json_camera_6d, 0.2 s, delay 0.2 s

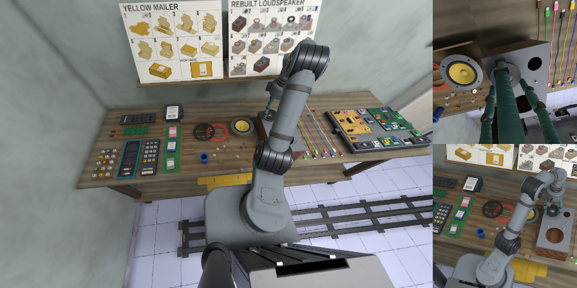R 321 -183 852, 1 53 85, 81 -50 30, 76. Base. Camera 1613, 0 -53 -85
{"arm": {"position": [0.321, -0.183, 0.852], "rotation": [-0.582, -0.688, 0.434, 0.813, -0.497, 0.303], "gripper": 0.076}, "base": [0.000, 0.000, 0.000]}

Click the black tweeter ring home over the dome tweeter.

{"arm": {"position": [0.321, -0.172, 0.869], "rotation": [-0.582, -0.687, 0.436, 0.813, -0.490, 0.314], "gripper": 0.068}, "base": [0.000, 0.000, 0.000]}
